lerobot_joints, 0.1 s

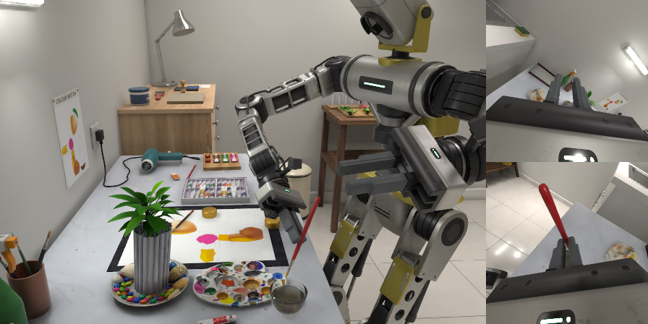R joints 69 16 -97 88 -79 19 114, 424 165 155, 6 88 -48, 86 20 47, 8. L joints 109 101 -111 117 -103 5 -143, 497 396 386, 96 -28 -10, -20 -86 47, 22. Torso joints 426. Base. Camera 812 762 572, -38 -86 -34, -91 40 0
{"right_j1.pos": 69.4, "right_j2.pos": 15.6, "right_j3.pos": -96.6, "right_j4.pos": 87.6, "right_j5.pos": -79.5, "right_j6.pos": 19.2, "right_j7.pos": 113.5, "right_grip.pos": 7, "left_j1.pos": 109.0, "left_j2.pos": 100.8, "left_j3.pos": -111.0, "left_j4.pos": 117.1, "left_j5.pos": -102.5, "left_j6.pos": 5.2, "left_j7.pos": -143.2, "left_grip.pos": 20, "t1.pos": 425.7, "forward.pos": 0.0, "left.pos": 0.0, "turn_left.pos": 0.0}

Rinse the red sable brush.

{"right_j1.pos": 68.5, "right_j2.pos": 15.5, "right_j3.pos": -96.3, "right_j4.pos": 87.0, "right_j5.pos": -79.2, "right_j6.pos": 19.2, "right_j7.pos": 112.4, "right_grip.pos": 0, "left_j1.pos": 109.1, "left_j2.pos": 100.8, "left_j3.pos": -111.0, "left_j4.pos": 117.1, "left_j5.pos": -102.6, "left_j6.pos": 5.2, "left_j7.pos": -143.2, "left_grip.pos": 20, "t1.pos": 425.6, "forward.pos": 0.0, "left.pos": 0.0, "turn_left.pos": 0.0}
